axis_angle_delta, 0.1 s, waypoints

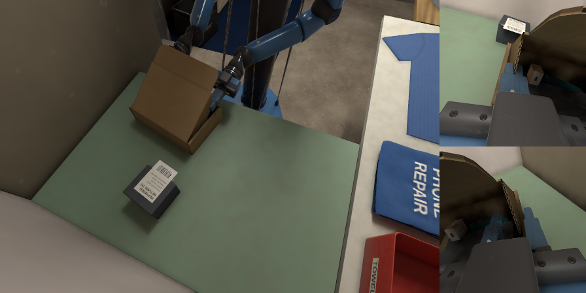R 459 -223 113, 97 -19 -18, -20 -98 -8, 34. L 495 18 113, 98 -10 -18, -9 -99 9, 2. Base. Camera 897 267 702, -41 -23 -88, -44 90 -2

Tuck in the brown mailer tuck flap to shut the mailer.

right position: -1.7 0.0 0.3; rotation: -0.75 0.57 0.32 4.8
left position: 0.0 0.1 0.1; rotation: -0.48 -0.85 -0.22 0.5; gripper: 0.4
base: -0.1 0.0 0.0
